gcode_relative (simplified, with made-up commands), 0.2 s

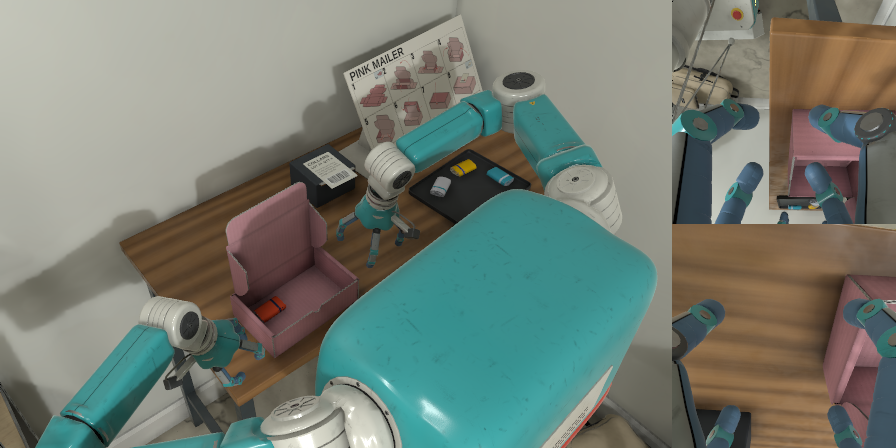R 400 -194 910, 18 0 -98, 69 72 13, 104, tips 0 -59 123, 59 0 123, 0 59 123, -59 0 123. L 366 164 893, -2 -47 -88, 72 60 -34, 50, tips 0 32 123, 32 0 123, 0 -31 123, -32 0 123. Base. Camera -217 481 1841, 52 -49 -70, -69 -72 -1

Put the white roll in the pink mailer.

T1 G91 G1 X8.3 Y-63.0 Z0.5 A0.1 B1.7 C3.8 S103.8
T2 G91 G1 X0.0 Y0.0 Z0.0 A0.0 B0.0 C0.0 S49.8
